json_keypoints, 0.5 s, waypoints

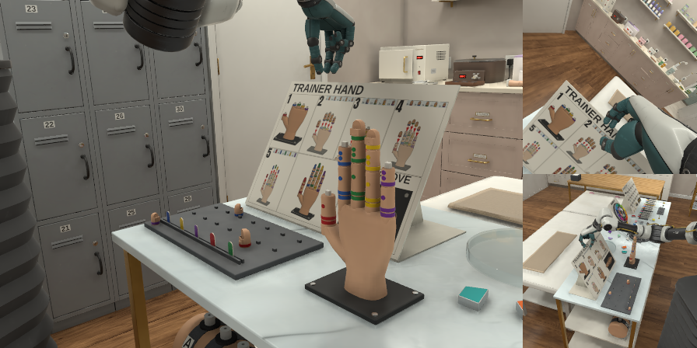R 490 -569 299, 0 0 -100, 94 -34 0, 22, tips 15 28 124, 24 65 125, 7 65 126, -10 40 66, -22 39 59. Base. Camera -478 -833 331, 89 38 -24, 38 -92 -5
{"arm": {"points": [489.4, -569.0, 418.8, 470.2, -561.5, 298.7, 509.7, -575.9, 298.9], "thumb": [14.6, 28.2, 124.1], "index": [23.6, 65.4, 125.4], "middle": [6.7, 65.1, 125.7], "ring": [-9.8, 40.1, 65.7], "little": [-21.6, 39.3, 59.2]}, "base": [0.0, 0.0, 0.000]}

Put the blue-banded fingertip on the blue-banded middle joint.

{"arm": {"points": [458.2, -522.8, 363.5, 439.3, -532.5, 243.6, 480.7, -524.6, 243.8], "thumb": [14.7, 27.7, 124.6], "index": [23.6, 65.3, 125.4], "middle": [6.7, 65.9, 125.7], "ring": [-9.8, 40.2, 65.5], "little": [-21.7, 39.5, 58.6]}}
